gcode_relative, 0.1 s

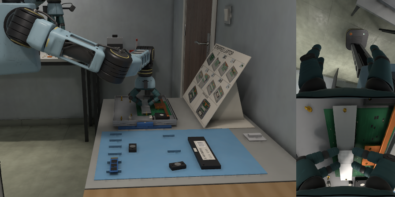R 517 -111 24, 0 0 -100, 92 -38 0, 24, tips 19 -20 108, 19 20 108, -19 21 108, -19 -20 108. L 239 224 307, 0 0 -100, 0 -100 0, 112, tips 19 66 131, 19 -66 131, -19 -66 131, -19 66 131. Base. Camera -31 -1239 427, 43 86 -28, 90 -44 0

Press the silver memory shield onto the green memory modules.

T1 G91 G1 X0.0 Y0.0 Z0.0 A0.0 B0.0 C0.0 S28.9
T1 M100 (thumb) 0.0 -2.0 0.0
T1 M100 (index) 0.0 2.1 0.0
T1 M100 (middle) 0.0 2.1 0.1
T1 M100 (ring) 0.0 -2.0 0.0
